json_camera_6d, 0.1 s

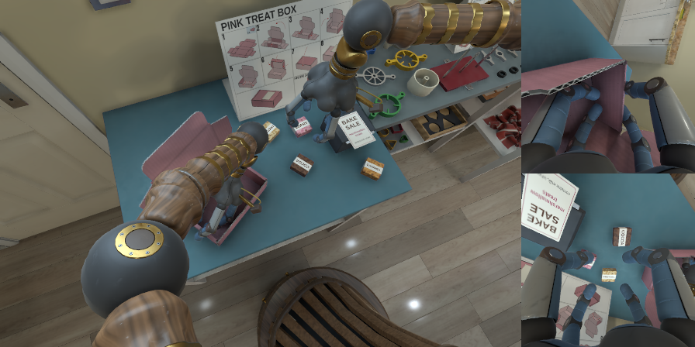R 142 -144 716, -16 42 89, -97 11 -23, 78, tips 0 -49 179, 49 0 179, 0 49 179, -49 0 179. L -171 140 721, -53 80 27, 31 48 -82, 46, tips 0 40 180, 29 -5 175, 4 -26 174, -34 5 179. Base. Camera 763, 2 -38 -93
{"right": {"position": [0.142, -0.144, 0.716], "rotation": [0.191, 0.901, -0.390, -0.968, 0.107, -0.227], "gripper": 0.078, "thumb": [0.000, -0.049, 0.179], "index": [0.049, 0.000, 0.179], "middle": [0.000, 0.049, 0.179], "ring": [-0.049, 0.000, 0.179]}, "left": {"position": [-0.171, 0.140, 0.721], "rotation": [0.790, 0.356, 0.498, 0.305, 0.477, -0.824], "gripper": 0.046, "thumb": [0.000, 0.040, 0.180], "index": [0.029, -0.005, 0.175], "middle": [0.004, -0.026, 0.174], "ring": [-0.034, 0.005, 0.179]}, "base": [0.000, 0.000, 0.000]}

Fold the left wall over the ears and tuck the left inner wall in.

{"right": {"position": [0.142, -0.144, 0.716], "rotation": [0.191, 0.901, -0.390, -0.968, 0.107, -0.227], "gripper": 0.079, "thumb": [0.000, -0.049, 0.178], "index": [0.049, 0.000, 0.179], "middle": [0.000, 0.049, 0.179], "ring": [-0.049, 0.000, 0.179]}, "left": {"position": [-0.169, 0.141, 0.723], "rotation": [0.807, 0.312, 0.501, 0.311, 0.497, -0.810], "gripper": 0.044, "thumb": [0.000, 0.039, 0.180], "index": [0.029, -0.004, 0.175], "middle": [0.003, -0.026, 0.174], "ring": [-0.034, 0.004, 0.179]}, "base": [0.000, 0.000, 0.000]}
